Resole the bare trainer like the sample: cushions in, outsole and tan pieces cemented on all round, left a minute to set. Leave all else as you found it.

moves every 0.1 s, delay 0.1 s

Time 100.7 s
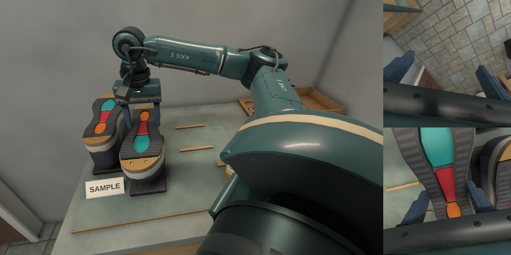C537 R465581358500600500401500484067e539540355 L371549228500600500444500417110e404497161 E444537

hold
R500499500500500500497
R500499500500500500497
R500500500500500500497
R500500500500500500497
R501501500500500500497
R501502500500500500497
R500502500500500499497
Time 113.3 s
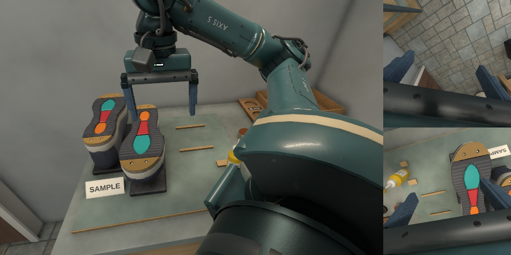C537 R484557334500600499401500484110e549535352 L371549228500600500444500417110e404497161 E444537

hold
hold
hold
hold
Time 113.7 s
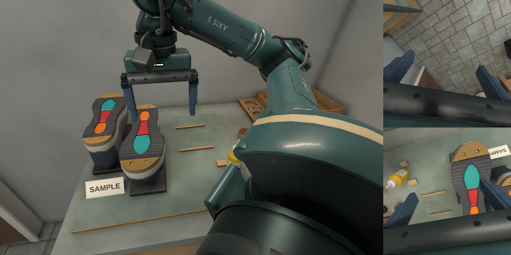C537 R484557334500600499401500484110e549535352 L371549228500600500444500417110e404497161 E444537

hold
hold
hold
hold
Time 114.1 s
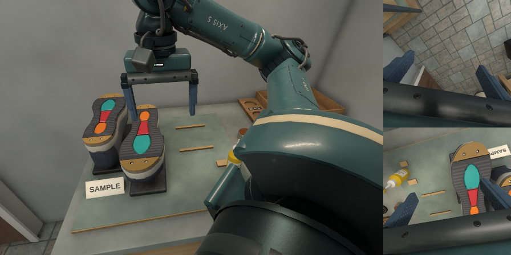C537 R484557334500600499401500484110e549535352 L371549228500600500444500417110e404497161 E444537

hold
hold
hold
hold
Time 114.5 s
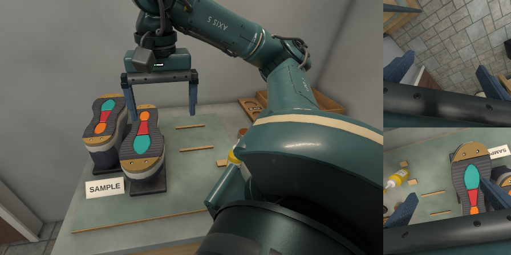C537 R484557334500600499401500484110e549535352 L371549228500600500444500417110e404497161 E444537

hold
hold
hold
hold
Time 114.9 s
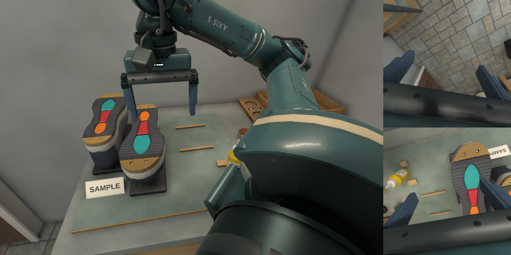C537 R484557334500600499401500484110e549535352 L371549228500600500444500417110e404497161 E444537

hold
hold
hold
hold
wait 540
done
